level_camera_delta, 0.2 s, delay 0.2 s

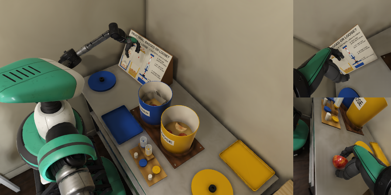R 165 1103 227, -1 100 -1, 7 1 100, 50, tips 15 14 124, 24 79 126, 6 79 125, -10 40 66, -21 39 60. L -88 820 1072, 0 100 0, -73 0 -69, 60, tips 15 -9 124, 24 -84 125, 6 -84 125, -10 -40 66, -21 -40 59. Base. Camera 1898, 0 76 65, 100 0 0

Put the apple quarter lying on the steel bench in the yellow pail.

R500500500500500500468t500512500i500486500m500486500r500500500l499500500 L500500500500500500499t500501500i500500500m500500500r500500500l500500500 B500500500
